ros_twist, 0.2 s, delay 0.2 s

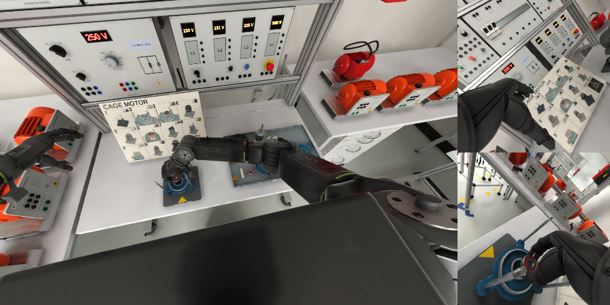R 391 161 105, -1 0 -100, -7 100 0, 26, tips 12 19 104, 20 58 105, 5 58 105, -9 36 47, -18 35 43. L 430 382 337, 38 -18 -91, -82 38 -42, 81, tips 13 10 103, 18 -89 104, 3 -90 105, -11 -90 102, -24 -88 86. Base. Camera 118 -11 719, 49 -10 -86, -20 -98 0

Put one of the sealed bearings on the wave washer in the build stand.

right_twist: {linear: {x: 0.000, y: 0.001, z: -0.002}, angular: {x: 0.00, y: 0.00, z: 0.00}}
right_gripper: {position: 0.012}
right_thumb: {thumb_x: 0.000, thumb_y: 0.000, thumb_z: 0.000}
right_index: {index_x: 0.000, index_y: 0.000, index_z: 0.000}
right_middle: {middle_x: 0.000, middle_y: 0.000, middle_z: 0.000}
right_ring: {ring_x: 0.000, ring_y: 0.000, ring_z: 0.000}
right_little: {little_x: 0.000, little_y: 0.000, little_z: 0.000}
left_twist: {linear: {x: 0.000, y: 0.000, z: 0.000}, angular: {x: 0.00, y: 0.00, z: 0.00}}
left_gripper: {position: 0.081}
left_thumb: {thumb_x: 0.000, thumb_y: 0.000, thumb_z: 0.000}
left_index: {index_x: 0.000, index_y: 0.000, index_z: 0.000}
left_middle: {middle_x: 0.000, middle_y: 0.000, middle_z: 0.000}
left_ring: {ring_x: 0.000, ring_y: 0.000, ring_z: 0.000}
left_little: {little_x: 0.000, little_y: 0.000, little_z: 0.000}
cmd_vel: {linear: {x: 0.000, y: 0.000}, angular: {z: 0.00}}
